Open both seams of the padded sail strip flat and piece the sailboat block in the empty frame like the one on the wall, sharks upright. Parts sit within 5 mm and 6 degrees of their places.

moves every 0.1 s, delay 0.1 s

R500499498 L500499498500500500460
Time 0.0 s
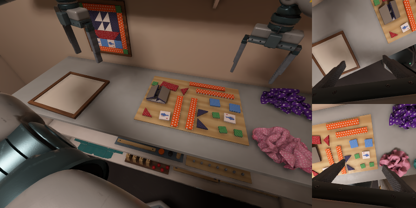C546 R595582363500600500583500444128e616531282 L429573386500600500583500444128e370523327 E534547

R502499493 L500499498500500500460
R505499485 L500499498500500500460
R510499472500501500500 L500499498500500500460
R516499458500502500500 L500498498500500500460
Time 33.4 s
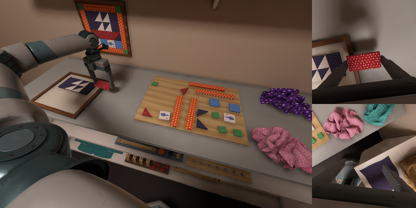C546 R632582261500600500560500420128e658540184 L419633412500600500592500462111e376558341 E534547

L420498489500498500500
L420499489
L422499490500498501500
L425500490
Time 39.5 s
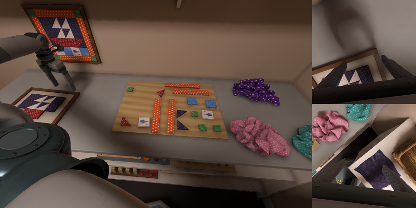C547 R632582260500600500560500420128e658540182 L366633406500600499594500466120e363550323 E534547

hold
hold
hold
hold
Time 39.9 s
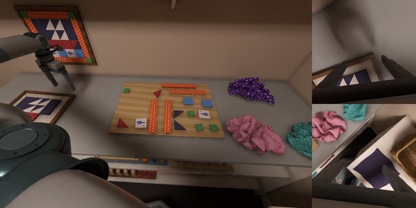C546 R632582261500600500560500420128e658540184 L366632407500600500594500466120e362550323 E534547

hold
hold
hold
E502500
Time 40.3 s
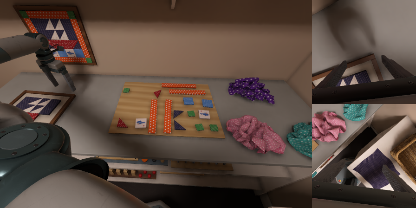C546 R632582261500600500560500420128e658540184 L366633407500600500594500466120e362550323 E534547

E518503
E544508
E567513
E571513
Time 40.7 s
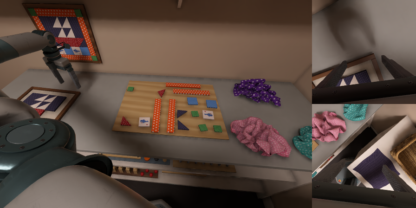C547 R634582253500600500555500417128e655540174 L377633415500600500592500460120e368550331 E537547

E552510
hold
hold
hold
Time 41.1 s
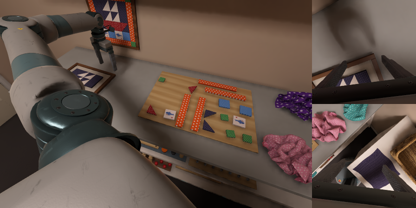C550 R635581220500600500533500406128e637539139 L426632440500600500579500439120e397549361 E551550

hold
hold
hold
L507499493
L516499486500500500460
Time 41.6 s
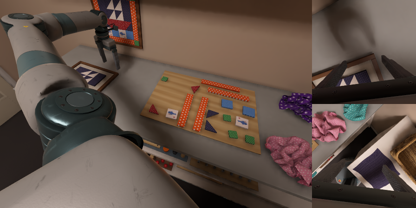C550 R635581219500600500532500405128e636539137 L429632441500600500579500438120e399549362 E552550

L530499476500499500460
L541498467500499500460
L553498457500498500461
L560498451500497500500
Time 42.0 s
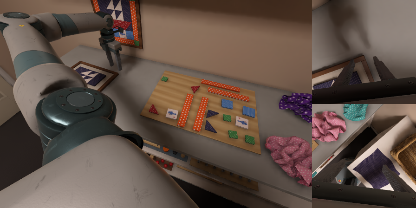C550 R635581219500600500532500405128e636539137 L440632432499600500579501439050e397548361 E552550

L564498448500496499500
L566499447499496499500
L566499447499497499500
L566499447499497500500
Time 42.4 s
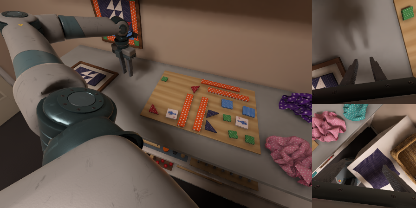C550 R635581219500600500532500405128e636539138 L464632413499600501582501443041e398548362 E552550

L566499447499496499500
L566499447499496499500
L566499447499496499500
L566499447499497500500
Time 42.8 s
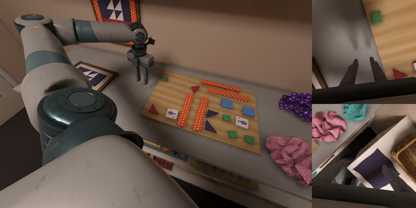C550 R635581219500600500532500405128e636539137 L487632395499600500585501447041e407553369 E552550

L566500447499497500500e550520530
L565499448500496500500e556519529
L565499448500496499500e563519527
L565499447500496499500
